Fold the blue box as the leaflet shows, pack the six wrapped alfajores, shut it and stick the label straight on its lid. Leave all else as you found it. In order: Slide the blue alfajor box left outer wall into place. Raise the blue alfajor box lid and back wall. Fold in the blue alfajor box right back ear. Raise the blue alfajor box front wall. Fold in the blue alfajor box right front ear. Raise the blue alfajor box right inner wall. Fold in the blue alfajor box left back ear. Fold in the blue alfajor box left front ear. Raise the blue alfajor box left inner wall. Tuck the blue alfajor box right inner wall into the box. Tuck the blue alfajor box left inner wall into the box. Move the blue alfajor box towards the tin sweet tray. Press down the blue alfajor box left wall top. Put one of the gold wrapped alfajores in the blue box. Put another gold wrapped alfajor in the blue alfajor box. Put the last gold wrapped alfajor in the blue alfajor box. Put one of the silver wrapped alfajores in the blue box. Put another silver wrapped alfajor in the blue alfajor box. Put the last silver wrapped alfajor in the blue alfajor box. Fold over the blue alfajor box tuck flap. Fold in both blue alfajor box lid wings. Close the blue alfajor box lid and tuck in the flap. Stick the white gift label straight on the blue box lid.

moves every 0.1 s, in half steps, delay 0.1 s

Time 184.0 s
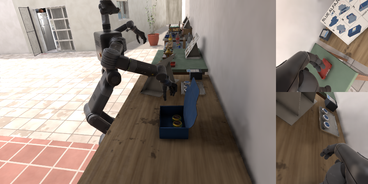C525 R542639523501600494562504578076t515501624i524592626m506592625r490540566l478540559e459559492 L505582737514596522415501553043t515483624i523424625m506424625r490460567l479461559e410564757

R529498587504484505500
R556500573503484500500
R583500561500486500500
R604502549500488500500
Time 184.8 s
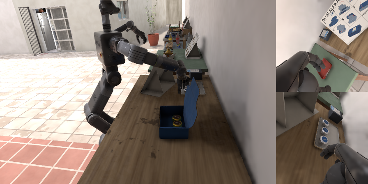C525 R571640547498600498546503589076t515501624i524592626m506592625r490540566l478540559e496558499 L505582737514596522415500553043t515483624i523424625m506424625r490460567l479461559e410564757

R589506559500482497500e601498565
R564508576502476499500e591500568
R543508591503472497500
R526512605503466497500
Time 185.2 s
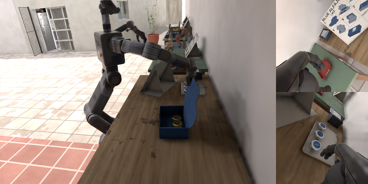C525 R587641559499600498533502594076t515501624i523592626m506592625r490540566l478540559e516558511 L505582738514597522415500553043t515483624i523424625m506424625r490460567l479461559e410564757

R518514609503466497500
R515518598502476499500
R513524582502486499500
R510530564
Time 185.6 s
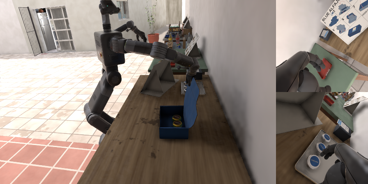C525 R591645579500600500515500599076t515501624i523592626m506592625r490540566l478540559e528561524 L505582738514597522415500553043t515483624i523424625m506424625r490460567l479461559e409564757

R508530548
R505520529
hold
hold
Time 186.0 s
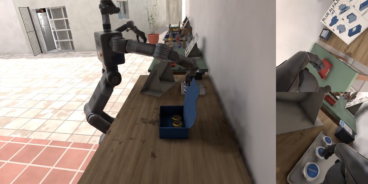C525 R593650588500600500513500599076t515501624i523592626m506592625r490540566l478540559e533565531 L505582738514597522415500553043t515483624i523424625m506424625r490460567l479461559e409564757

hold
R497498500
R497502500t500501500
R497524503
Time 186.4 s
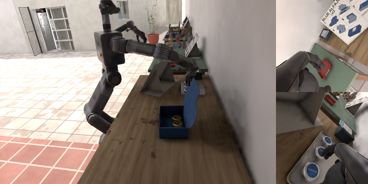C525 R593650588500600500513500599076t515501624i523592626m506592625r490540566l478540559e533565531 L505582738514597522415500553043t515483624i523424625m506424625r490460567l479461559e409564757

R497546505t500502500i500498500m500498500
R498552507t500504500r500500499
R500542503t500502500m500498500e500536513
R498528501e498528507
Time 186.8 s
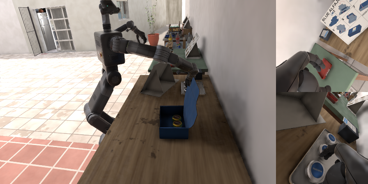C525 R593658589500600500513500599072t515504624i523591626m506591625r490540566l478540559e534570534 L505582738514597522415500553043t515483624i523424625m506424625r490460567l479461559e409564757

R497518500t500506500i500497500m500496500r500500499
Rt500501500i501500500m500499500r500500501
R499502498t500506500i500497500m500497500r500500499
Rt500498500i500499500m500501500r500500501
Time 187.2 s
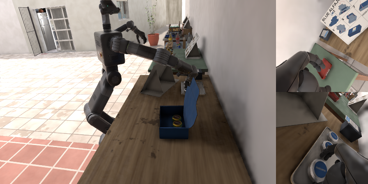C525 R593662589500600500513500599067t515507624i524589626m506588625r490540566l478540559e534574535 L505582738514597522415500553043t515483624i523424625m506424625r490460567l479461559e409564757

Rt500502500i500496500m500496500
Ri500501500m500499500
Rt500506500i500498500m500497500r500500499
Rt500501500i500498500m500498500r500501500
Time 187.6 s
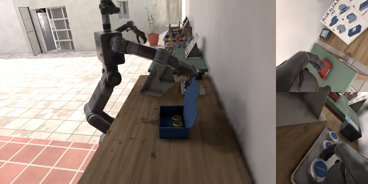C525 R593662589500600500513500599063t515509624i524587626m506586625r490540566l478540559e533574535 L505582738514597522415500553043t515483624i523424625m506424625r490460567l479461559e409564757

Rt500503500i500498500
Rt500508500i500496500m500495500r500500498l501500499
Rt500504500i500496500r500499500l501500500
Ri500495500m500496500
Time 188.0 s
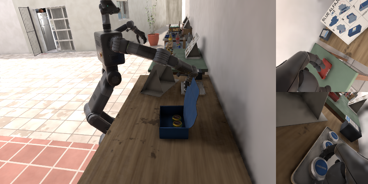C525 R593662589500600500513500599054t515514625i524584626m506582625r490540565l479540559e533574535 L505582738514597522415500553043t515483624i523424625m506424625r490460567l479461559e409564757

Rt500502500i500499500m500499500r500500501
Rt501509499i500498500m500497499r500501498l500500499
Rt501515498i499496500m500495499r500500497l500500497
Ri499494500m500494499r500500497
Rt501514498i499492499m500492499r500500497l501500498
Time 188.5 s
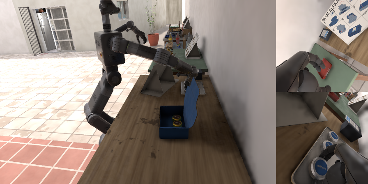C525 R593662589500600500513500599051t515516624i524583626m506581625r490540564l479540558e533574535 L505582738514597522415500553043t515483624i523424625m506424625r490460567l479461559e410564757

Rr500500497l501501498
R498494501t500514498i500492499m500492498r500500497l500501498
R498488501r500500497l500500498
R500474500r500501497l500500498
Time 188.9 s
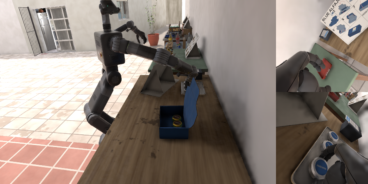C525 R592662589500600500513500599050t515516624i524582625m506580625r490540561l479540555e533574535 L505582738514597522415500553043t515483624i523424625m506424625r490460567l479461559e410564757

R499454498
R497436487m500493499r500501498l500501498
R493426469
R489432445500502500500
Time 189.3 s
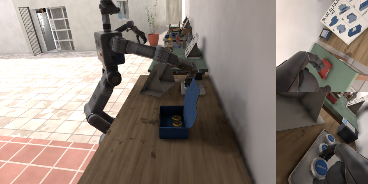C525 R592654588501600500513500599050t515516624i524581625m506580625r491541558l479541552e533570532 L505582738514597522415500553043t515483624i523424625m506424625r490460567l479461559e409564757

R484444423500506500500t501514498r499501499l500501499
R482462404498516501500e455470438
R480474393497528503500
R477482392497534503500r500502499
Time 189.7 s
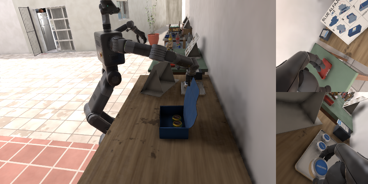C525 R590643575501600500518500598050t515516624i524581625m506580625r490542556l478542551e525563520 L505582738514597522415500553043t515483624i523424625m506424625r490460567l479461559e410564757

R471486397497534503500
R455488413498528501500
R432488429498520501500
R408490441497516500500
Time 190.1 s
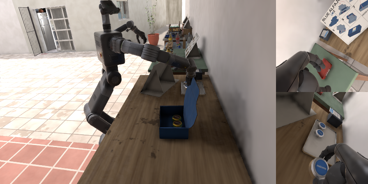C525 R584641555499600498539502592050t515516624i524581625m506580625r490543556l478542551e513560508 L505582738514597522415500553043t515483624i523424625m506424625r490460567l479461559e410564757

R394490452497514500500
R389492458498512501500
R389494461500510503500t502515498e386492458
R391496457500512503500 Le500494500
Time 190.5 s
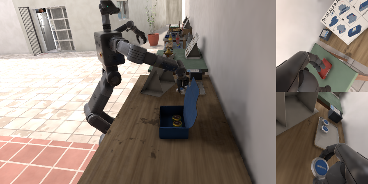C525 R565639544499600497548503588050t515516624i524581625m506580625r490543555l478542551e492557497 L505582737514597522415500553043t515483624i523424625m506424625r490460567l479461559e410564757

R400496450500514503500
R416496434500518500500
R433498418500522500500
R449500405502530499500e406498499
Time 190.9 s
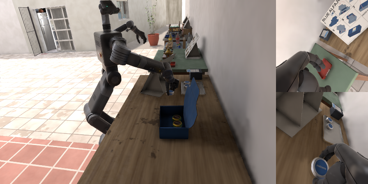C525 R546639534498600497556504583050t515516624i524581625m506580625r490543555l478542551e470555492 L505582737514597522415501553043t515483624i523424625m506424625r490460567l479461559e409564757

R458500395504536499500e413508504
R465500390504536499500
R469500389503532497500
R478500400502522499500
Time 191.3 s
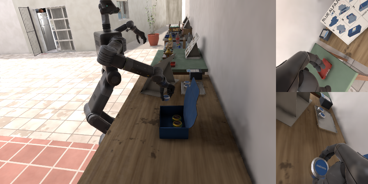C525 R536639514499600499573501569050t515516624i524581625m506580625r490543555l478542551e453555493 L505582737514597522415501553043t515483624i523424625m506424625r490460567l479461559e409563757

R488504412
R499512429500504500500
R508522437
R509520454
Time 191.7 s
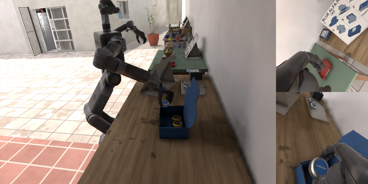C525 R533640496500600501579499561050t515516624i524581625m506580625r490543555l478542551e448560493 L505582737514596522415501553043t515483624i523424625m506424625r490460567l479461559e409563757

R507510477
hold
hold
hold
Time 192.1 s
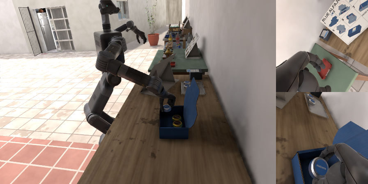C525 R534643490500600501580499561050t515516624i524581625m506580625r490543555l478542551e450563493 L505582737514596522415500553043t515483624i523424625m506424625r490460567l479461559e409563757

R507538502
R510576502
R513588503
R508568501
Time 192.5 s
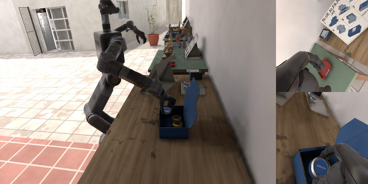C525 R535650490500600501580500561050t515516624i524581625m506580625r490543555l478542551e453566493 L505582738514596522415501553043t515483624i523424625m506424625r490460567l479461559e409563757

R504546502
R500532503
R500516503
R501508502t501511499i499495500m500495499
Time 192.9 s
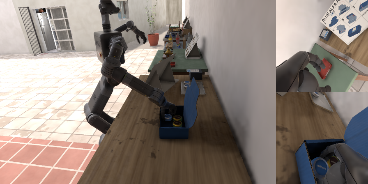C525 R536661490500600501580500561050t515516624i524581625m507580625r490543555l478542551e457573494 L505582737514596522415500553043t515483624i523424625m506424625r490460567l479461559e409563757

R501500502t500504500i500498500m500498500
Rt500499500i500501500m500501500
Rt500499500i500501500m500501500
Rt500499500i500502500m500502500
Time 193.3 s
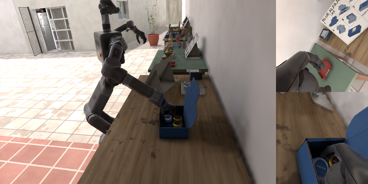C525 R536662490500600500580500561053t515514625i524583625m507581625r490543555l478542551e457573494 L505582737514596522415501553043t515483624i523424625m506424625r490460567l479461559e409563757

Rt500498500i500502500m500502500
Ri500502500m500503500
Rm500502500
Rt500496500i500502500m500502500r500498504l501498502
R501496502i499500500l500499502
R501488502r500498507l500498505
R501462502i500499500r500500504
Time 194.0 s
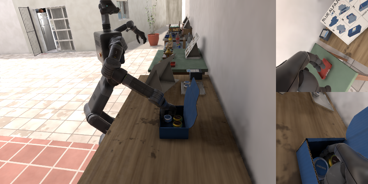C525 R536662490500600500580500561061t515510625i524586625m507585625r490541558l478541552e457573494 L505582737514596522415501553043t515483624i523424625m506424625r490460567l479461559e409563757

R500434503r500500504
R500416503l500500502
R498410507t500497500i500503500m500503500r500500502
R498422530r500500502l501500502
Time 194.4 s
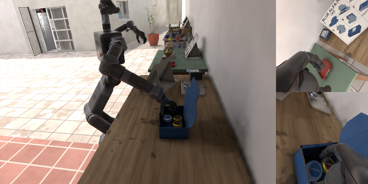C525 R536652490500600500580500561061t515509625i524585625m507585625r490541564l478540557e454567493 L505582737514596522415500553043t515483624i523424625m506424625r490460567l479461559e409563757

R495440558t500497500
R501464587500496500500t500496500i500503500m500503500r500499501
R508482602498490501500i500503500l500500501
R519492613497478503500t500497500i500503500m500504500
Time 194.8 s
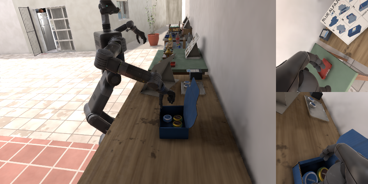C525 R535639499500600500579500561068t515505625i524588625m507588625r490541566l479539558e449559493 L505582737514596522415500553043t515483624i523424625m506424625r490460567l479461559e409563757

R529496615498468504500t500497500i500503500
R538498613498460504500
R541500611498462504500
R547500603498470501500
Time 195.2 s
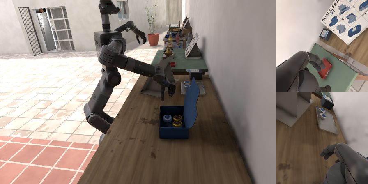C525 R540639521498600498566502575076t515501625i524592625m507592625r490540566l479539559e459556492 L505582738514596522415501553043t515483624i523424625m506424625r490460567l479461559e409563757

R556498594500480500500
R574498585500486500500
R589500575500490500500
R604502568
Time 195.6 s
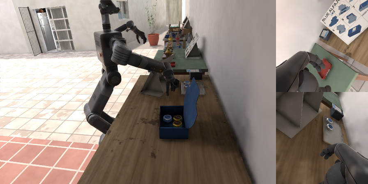C525 R550639539498600497553504585077t515501625i524593625m507592625r490540566l479539559e477556493 L505582737514596522415501553043t515483624i523424625m506424625r490460567l479461559e409563757

R609504561502496499500
R610504560500494497500
R607504560500494497500
R600502566500494497500
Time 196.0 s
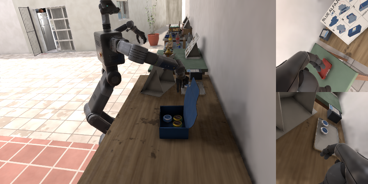C525 R570640552498600497550503587077t515501625i524593625m507592625r490540566l479539559e499558500 L505582738514596522415500553043t515483624i523424625m506424625r490460567l479461559e409563757

R586504572502494499500
R564504585502492499500
R545506597502490499500
R530506607502488496500e562504561
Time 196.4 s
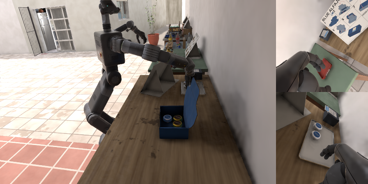C525 R588641566498600498545502589077t515501625i524593625m507592625r490540566l479539559e517561512 L505582738514597522415500553043t515483624i523424625m506424625r490460567l479461559e409563757

R523508615502486496500e556506563
R520508617503486497500e557510570
R518512614502488499500
R515516598502492499500
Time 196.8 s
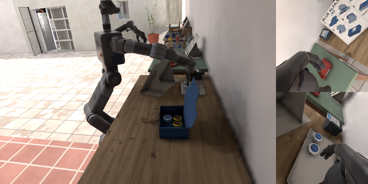C525 R593643588500600500537501593077t515501625i524593625m507592625r490540566l479539559e529563525 L505582738514597522415500553043t515483624i523424625m506424625r490460567l479461559e409564757

R511520584
R510528564
R507530551
R503524529
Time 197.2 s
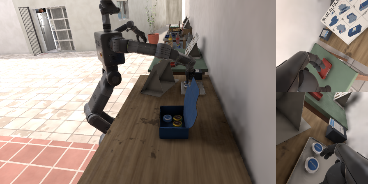C525 R596647605500600500534500594077t515501625i524593625m507592625r490540566l479539559e536566537 L505582738514597522415500553043t515483624i523424625m506424625r490460567l479461559e409563757

hold
hold
hold
hold
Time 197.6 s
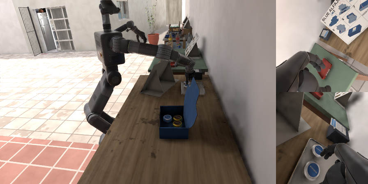C525 R597650609500600500534500594077t515501625i524593625m507592625r490540566l479539559e538568541 L505582738514597522415500553043t515483624i523424625m506424625r490460567l479461559e409563757

hold
R497498497
hold
hold
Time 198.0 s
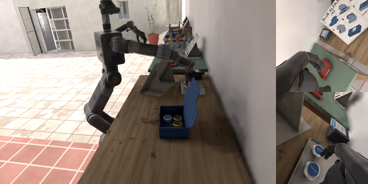C525 R597650608500600500534500594077t515501625i524593625m507592625r490540566l479539559e537568540 L505582738514597522415500553043t515483624i523424625m506424625r490460567l479461559e409563757

hold
R498522504m500499500
R499546508t500505500i500497500m500497500r500500499l500500499
R498556510500498500500t500501500i500498500m500499500r500500501l500500501e506532526
R501542504t500502500m500498500r499500500l501500500
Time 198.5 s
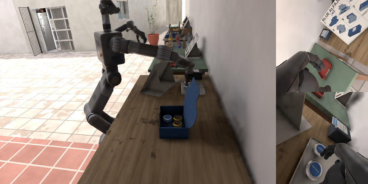C525 R596654609500600500534500594075t515502625i524592625m507591625r490540566l479539559e538571542 L505582738514597522415500553043t515483624i523424625m506424625r490460567l479461559e409563757

R498528501t500507500i500496500m500495500r500500499l501500499
R499516498t500500499i499500500m499500500r500501500l500499500
Rt500504500i500497500m500497500r500500499
R499502498t500499500i500499500m500501500r500500501l500500501
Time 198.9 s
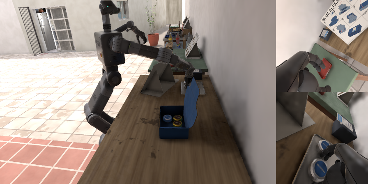C525 R597661610500600500533500594066t515507625i524589625m506588625r490540565l479539559e538575545 L505582738514597522415500553043t515483624i523424625m506424625r490460567l479461559e409564757

hold
Rt500503500i500496500m500497500
Ri500498500m500498500
Rt500509500i500496500m500495500r500500498l500500498
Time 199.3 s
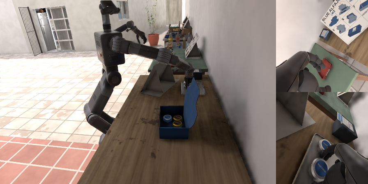C525 R597662610500600500533500594063t515508625i524586625m506586625r490540566l479539560e538575545 L505582738514597522415500553043t515483624i523424625m506424625r490460567l479461559e409564757

Rt500514499i500494500m500493499r500500497l501500497
Rt499500500i500498500m500498500r500500501l500500501
Rt500499500r500500502l500500502
Rt500504500i500497500m500497500r500500501l500500501
